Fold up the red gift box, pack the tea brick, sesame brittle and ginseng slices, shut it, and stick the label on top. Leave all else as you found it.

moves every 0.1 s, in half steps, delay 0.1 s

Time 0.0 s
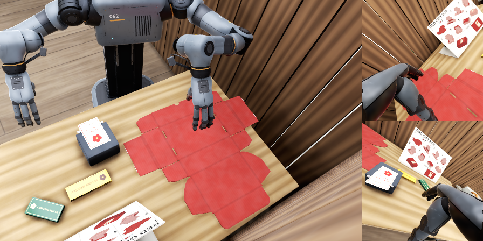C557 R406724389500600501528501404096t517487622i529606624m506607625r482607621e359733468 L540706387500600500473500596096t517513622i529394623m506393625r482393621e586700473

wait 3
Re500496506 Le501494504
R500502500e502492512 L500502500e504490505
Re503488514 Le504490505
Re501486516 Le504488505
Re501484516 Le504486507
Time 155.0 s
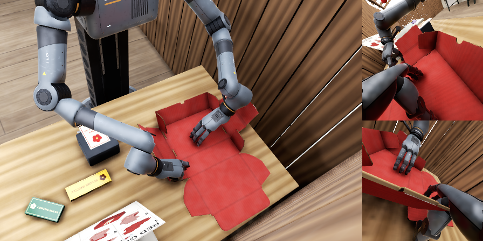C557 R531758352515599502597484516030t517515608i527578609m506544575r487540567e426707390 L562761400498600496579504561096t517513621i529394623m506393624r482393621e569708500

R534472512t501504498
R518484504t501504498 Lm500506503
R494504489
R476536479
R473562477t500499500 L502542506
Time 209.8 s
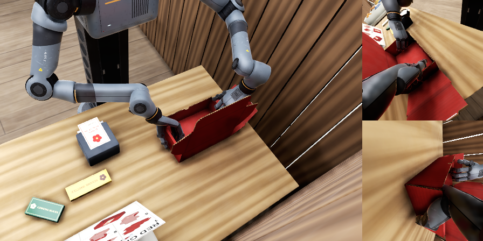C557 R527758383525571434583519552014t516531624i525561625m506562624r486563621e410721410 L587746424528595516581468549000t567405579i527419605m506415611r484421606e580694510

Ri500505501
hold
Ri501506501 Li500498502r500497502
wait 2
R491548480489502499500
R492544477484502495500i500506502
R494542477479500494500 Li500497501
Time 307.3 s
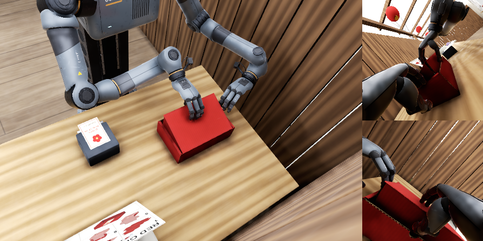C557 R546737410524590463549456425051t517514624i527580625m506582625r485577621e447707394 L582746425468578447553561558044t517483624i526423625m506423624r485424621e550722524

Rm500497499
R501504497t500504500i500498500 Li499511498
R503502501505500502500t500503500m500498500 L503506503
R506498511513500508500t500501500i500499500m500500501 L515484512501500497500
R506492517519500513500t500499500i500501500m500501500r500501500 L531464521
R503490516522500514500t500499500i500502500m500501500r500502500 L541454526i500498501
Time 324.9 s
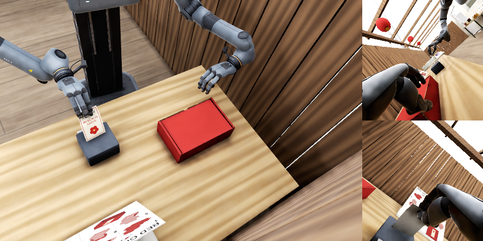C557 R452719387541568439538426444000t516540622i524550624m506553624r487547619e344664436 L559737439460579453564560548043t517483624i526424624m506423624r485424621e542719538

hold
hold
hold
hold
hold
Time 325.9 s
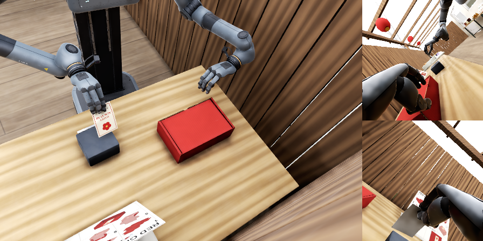C557 R469715389540568439537427443000t516540622i524550625m506552624r487547619e356678427 L560737439461579453564560548036t517479623i526426624m506426624r485427621e542719538

R603500511497504499500e598568460 Lt500499500i500500501m500501500
R605500511e607556466 Lt500495499i500502500m500502500
R607500510500502500500e607548474 Lt500505501i500498500m500500501
R607500510499502498500e609542484
R605500511499502498500e609534490 Li500499500
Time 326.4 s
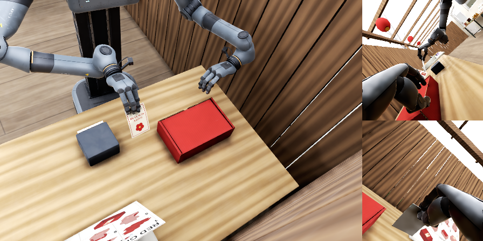C557 R495715392539567437535426443000t516540623i524550625m506552624r487547619e378691420 L559737439461579453564560548029t517474623i526429624m506428624r485427621e542719538

R605498511499502498500e609526497
R605500511e609518503
R604500509500502500500e607512510
R604500509499502498500m500490494e607506516 L502496495502500499500
R604500509499502498500e605500523 L510480467511494501500
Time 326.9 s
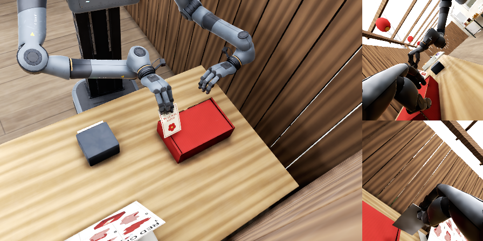C557 R526715395538566435534425443000t516540623i524550625m506552624r487547619e414698421 L560737439461579453564560548034t517478623i526428624m506427625r485428621e542719538

R604500509499502498500e605494530 L518460435522488501500
R606500508499502498500e604488538 L523450418528486501500
R597504507e596486541 L524452416528486501500
R561514505 L525462413528484501500
R519526500 L525476411528484501500
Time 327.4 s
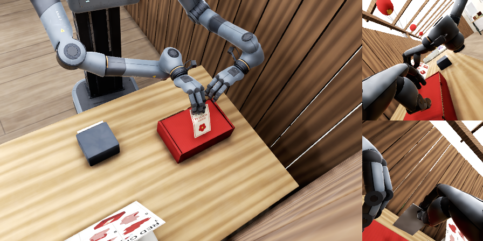C557 R553716398537565434532424443000t516540623i524550625m506552624r487547619e438695430 L565727421463587467557549566034t517478623i526428624m506427625r485428621e552710521

R499530496t505521491m500489493 L523492407528484501500
R493528498 L523510407527484499500
R489530512 L527522406527486499500
R486536526 L525524411525486500500
R482540529 L494518434515490499500
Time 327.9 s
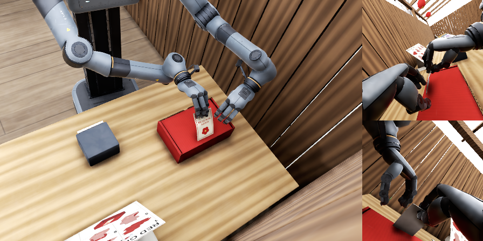C557 R553723398537565434532424443000t516539623i524550625m506552623r487547619e438698432 L571728400465592485548532582034t517478623i526428624m506427625r485428621e555698499

R482544527 L463510460
R483546525e496516512 L450508473
R488548521e500512513 L449508473
R495534510 L450510471500500500500
L452512472
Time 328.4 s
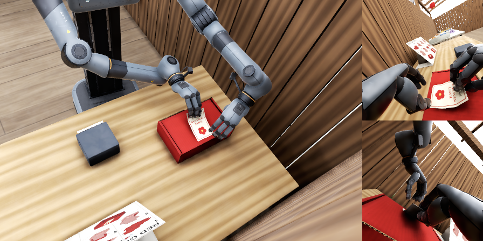C557 R549735405538565434532424443000t516540623i524550625m506552623r487547619e436702435 L564731387465593490544526586034t517478623i526428624m506427625r485428621e550694488

L459522478
L471532489
L486522496
L496508499
hold
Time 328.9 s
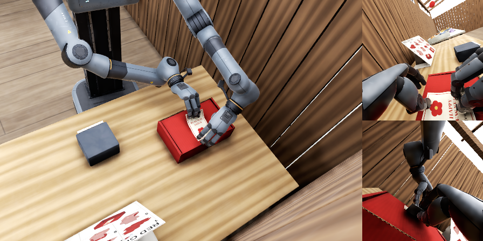C557 R549736406538565434532424443000t516540623i524550625m506552623r487547619e436703435 L555736383465593490544526586034t517478623i526428624m506427625r485428621e547697486

hold
hold
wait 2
L501500502
R498500501
hold
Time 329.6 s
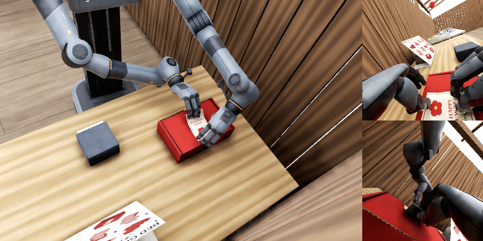C557 R549736406538565434532424443000t516540623i524550625m506552623r487547619e436703435 L555737383465593490544526586034t517478623i526428624m506427625r485428621e547697487

Ri498482491m500489493
hold
L499504498
L499514496
L497520497
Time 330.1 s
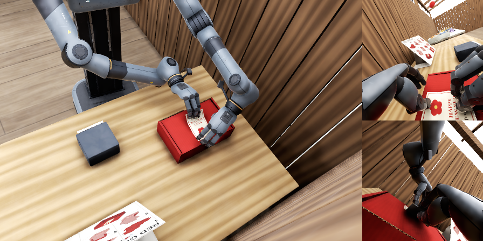C557 R549736406538565434532424443000t516539623i524550625m506551623r487547619e436703435 L555737383465593490544526586034t517478623i526428624m506427625r485428621e546697487

L497522499
L500520500
Rt504521491 Lt499501500
L500516500t498502501
L497514499t497503501
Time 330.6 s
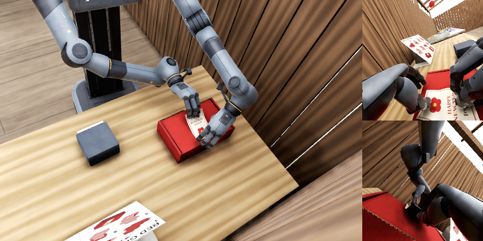C557 R548736406538565434532424443000t516539623i524550625m506551623r487547619e436703435 L555740383466593490544526586032t519477623i526428624m506427625r485428621e546697485

hold
Lt497504501
L500514500t497504501
hold
Lt496504501
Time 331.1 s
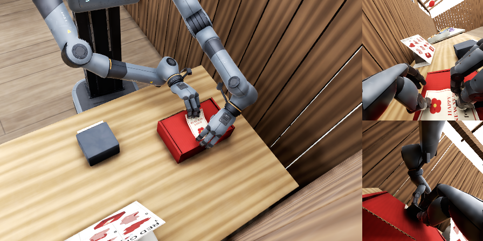C557 R548736406538565434532424443000t516539623i524550625m506551623r487547619e436703435 L555739382466593490544526586033t518477624i526428624m506427625r485428621e546697485

Rt502511496i499490496m500495497 Lt496504500
R502498499t499500500i500499500m500499500 L500514500t496505500
Rt500499500i500501500m500501500r500501500
Rt500499500i500502500m500502500r500502500 Lt496505500
Rt500499500i500505501m500503500r500503500
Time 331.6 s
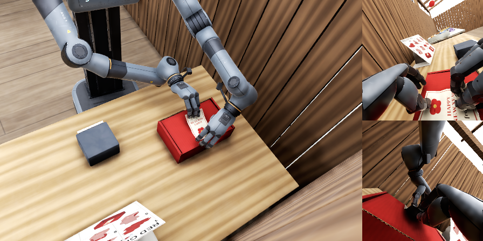C557 R548736406538565434532424443000t516536623i524550625m506552623r487548619e436703435 L554739382466593490544526586034t517478623i526428624m506427625r485428621e546697485

R501500497t500499499i500505500m500503500r500504500
R499500498t501492500i502517500m500509501r499513501
R500500500t501484500i502523498m500515502r498518502
R498498505t501480499i502520498m500516501r499514501
R494496513t501483499i501510500r499510501 Lt496504501
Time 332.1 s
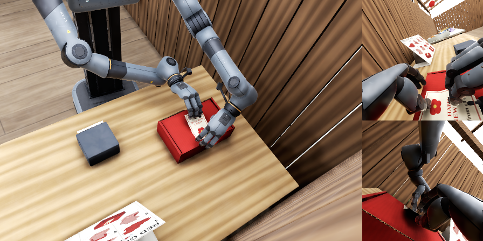C557 R548736405537565434532424443023t517526624i525567624m506565624r486563620e436703435 L554739382466593490544526586035t517479623i526428624m506427625r485428621e546697485

R488496525t500487499m500505500r499507501
R481496536 L501512502t495504501
R475492551r500503500 Lt494503500
R467490553t499504501 Lt495504500
R455486555t499509501e473512494
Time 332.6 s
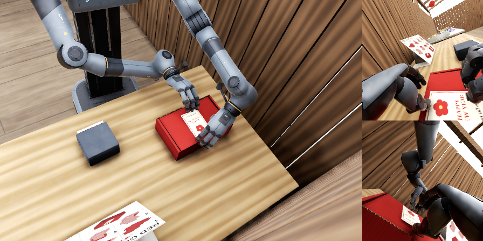C557 R543734414538565434532424443045t517511622i526573625m506572624r485572621e432705435 L554739382466593490544526586034t516478624i526428624m506427625r485428621e546697485

R439484557t500509501e460512488
R423480547e446512485
R412474534e434510480
R428478518t500501500e445504483
R464492506
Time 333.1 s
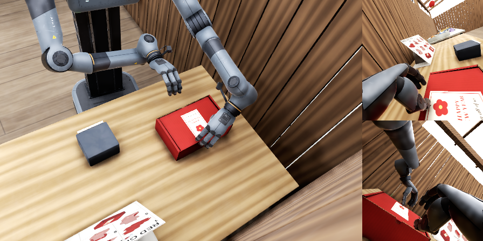C557 R524728427538565435532424443035t517521624i526573625m506572624r485573621e419708431 L554739382466593490544526586034t516478624i526428624m506427625r485428621e546697486

Lt497505500
hold
R503502497500502500500 Lt498505500
hold
hold
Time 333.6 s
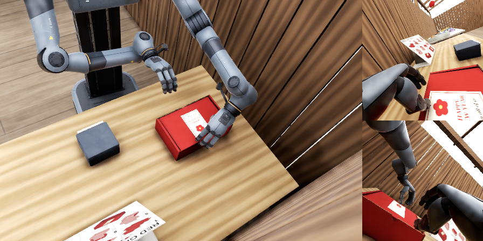C557 R521727427537565434531424443035t517521624i526573625m506572624r485573621e416709430 L554739382466593490544526586034t516478623i526428624m506427625r485428621e546697486

hold
Lt498505501
R503502497 L503514501
R503504497
Lt498506501
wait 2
L500514506
L494514515t498506501
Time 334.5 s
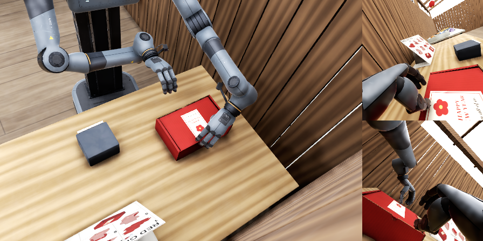C557 R521728427537565434531424443035t517521624i526573625m506572624r485573621e416709431 L554739382466593490544526586034t516478624i526428624m506427625r485428621e546697486

L488516527t499507501
L481516538t501508501
L479516543t503510501
L478514541t503511501
R501500497 L478514541t503511501
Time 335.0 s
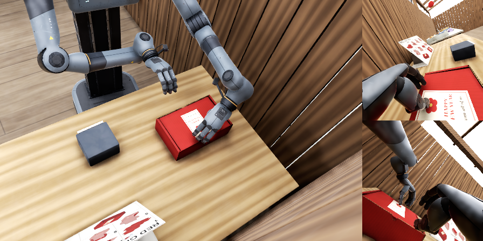C557 R522728427537565434531424443035t517521624i526573625m506572624r485573621e416709431 L551739389466594489545526586032t514476623i526428624m506427625r485428621e546704494

L478516541
L480516541t502510501
L479514539
L481514536503500501500t502510501
L482514534
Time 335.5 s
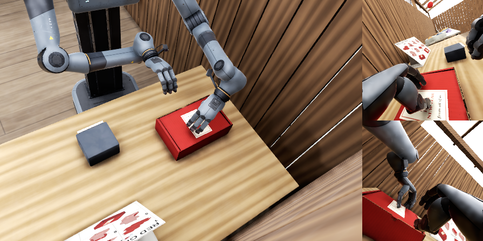C557 R522728427537565434531424443035t517521624i526573625m506572624r485573621e416709431 L546739398466593489544526586034t517479624i526428624m506427625r485428621e546711506

L485514530
L488514525
L493514517t500509501
hold
L498512505
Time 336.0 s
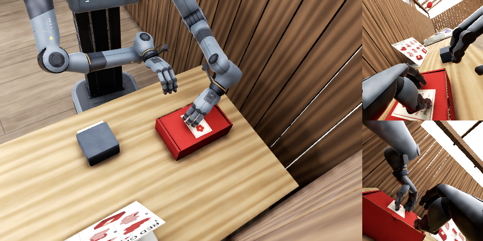C557 R522728427537565434531424443035t517521624i526573625m506572624r485573621e416709431 L542740405466594489545526586035t518479624i526428624m506427625r485428621e545714512

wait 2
L498514505
L495514510
L496514508t500509501
L503512497
L511512483
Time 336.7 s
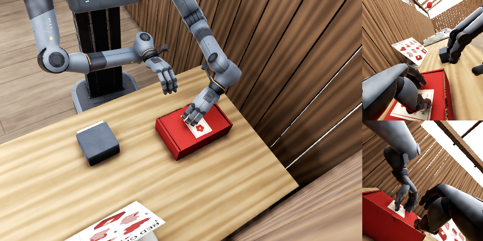C557 R522728427537565434531424443035t517521624i526573625m506572624r485573621e416709431 L542740405466594489545526586035t517479624i526428624m506427625r485428621e545714513

L518514471t498508500
L521514463t495506500
L524514460t494503500
L524514460t493501500
L524514460t492499500
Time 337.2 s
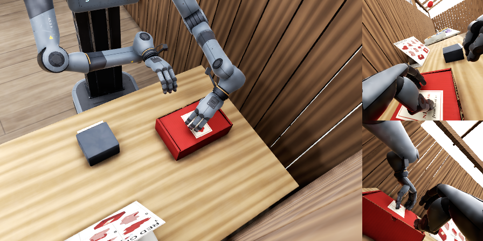C557 R521727427537565434531424443035t517521624i526573625m506572624r485573621e416709431 L546739398466593491544525586041t522485624i526428624m506427625r485428621e546710505

L525514462t492498499
L524514460t491497499
L521514463t491498499
L519512468t492499500
L514512478t493500500
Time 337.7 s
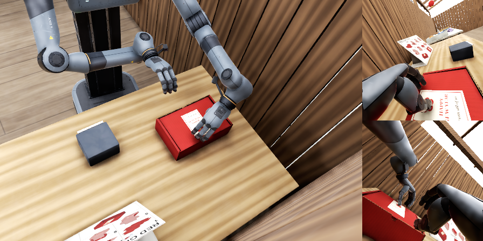C557 R522728427537565434531424443035t517521624i526573625m506572624r485573621e416709431 L551739389466593491544525586036t517480623i526428624m506427625r485428621e546703493

hold
L503514497
Lt496502500
Lt497502500
R493498492t500495500i501505500m500506500r499506500 L505492502t497509500i501494500m500494499r499494500
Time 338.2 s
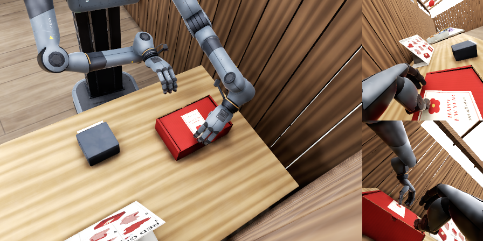C557 R521727427537565434531424443035t517521624i526573625m506572624r485573621e416709431 L553739386466594490544525586034t515478623i526428624m506427625r485428621e546701490

R477488482t500489500i501511500m500512500r499511500 L510454509t497517500i501489501m500489500r499489500
R466478476t500485500i501515500m500515500r499513500 L524428528t501519500i501485500m500485500r499487500
R461474478r499511500 L544436555t504510500r499489500
R459476478e459480478 L559454573t504503500
R463478477e461478478 L564464577i500498500
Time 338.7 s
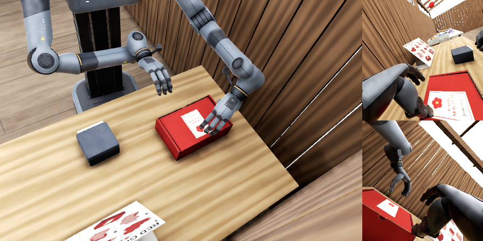C557 R514723422537565434531424442065t517506624i527588625m506588624r484587621e409707427 L559727394466594490544525586067t515496623i527413625m506412625r484413621e551701496

R464478474 L566466577
R462476475 L564466575
R466480480 L547470558
L522484528
hold
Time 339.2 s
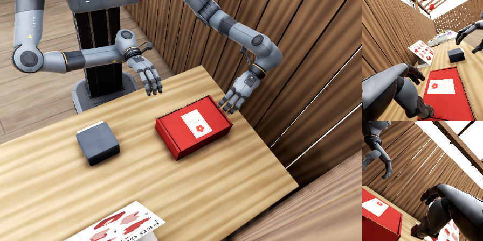C557 R505718416537565434531424443067t517505624i527588625m506588624r484589621e398702423 L574718412466593489544526586068t516496623i527411625m506411625r484411621e558699508

hold
hold
hold
L498500501
R497498503
